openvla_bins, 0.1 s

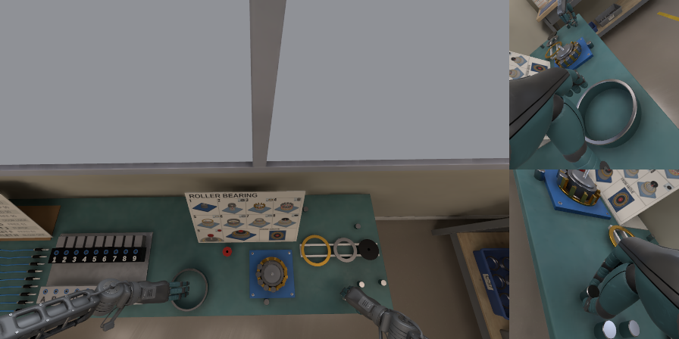R 358 501 884, -1 36 93, -72 -65 25, 7, tips 15 31 124, 16 62 125, 7 44 71, -10 40 63. L -321 446 827, 0 36 93, -100 1 -1, 96, tips 15 30 113, 21 -123 113, 4 -123 114, -13 -124 111. Base. Head 0 69. Camera 1030, 0 -36 -93

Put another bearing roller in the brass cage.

127 122 114 125 131 127 0 128 128 128 128 128 128 128 128 127 128 128 128 128 128 128 128 128 128 255 128 128 128 128 128 128 128 128 128 128 128 128 128 128 128 128 128
